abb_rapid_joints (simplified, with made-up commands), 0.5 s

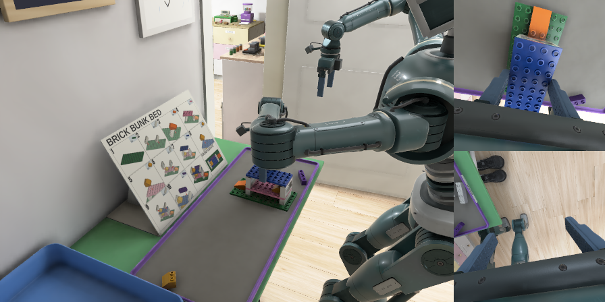R joints -29 129 30 119 118 -70 44, 380 -276 229, 0 0 -100, 0 -100 0, 110. L joints 88 44 -98 113 -96 81 72, 409 159 93, 1 -1 -100, 4 -100 1, 62. Torso joints 386. Base. Camera 54 998 675, 45 -75 -49, -86 -51 -1
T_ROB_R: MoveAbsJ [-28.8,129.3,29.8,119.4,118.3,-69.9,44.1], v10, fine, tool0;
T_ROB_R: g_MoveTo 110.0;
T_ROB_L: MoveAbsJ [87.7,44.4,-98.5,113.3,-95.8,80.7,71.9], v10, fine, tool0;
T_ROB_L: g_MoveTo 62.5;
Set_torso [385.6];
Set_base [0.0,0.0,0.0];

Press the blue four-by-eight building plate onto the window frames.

T_ROB_R: MoveAbsJ [-29.1,129.6,30.0,119.1,118.4,-69.9,44.0], v10, fine, tool0;
T_ROB_L: MoveAbsJ [86.0,44.0,-99.3,112.3,-97.4,79.3,71.7], v20, fine, tool0;
T_ROB_L: g_MoveTo 52.5;
Set_base [-0.1,0.1,0.0];
